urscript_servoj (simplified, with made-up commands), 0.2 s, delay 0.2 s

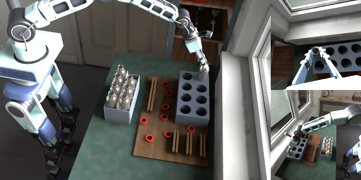R joints -26 65 -16 55 16 33 1, 797 233 197, 49 9 -87, 17 -98 0, 28. Torso joints 452. Base. Camera 669 -811 1101, -13 65 -75, 98 21 1
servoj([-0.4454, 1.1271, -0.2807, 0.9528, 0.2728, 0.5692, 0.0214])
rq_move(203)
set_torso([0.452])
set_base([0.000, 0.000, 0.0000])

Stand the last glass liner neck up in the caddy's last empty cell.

servoj([-0.4493, 1.0129, -0.2938, 0.9389, 0.2476, 0.6960, 0.0321])
rq_move(218)
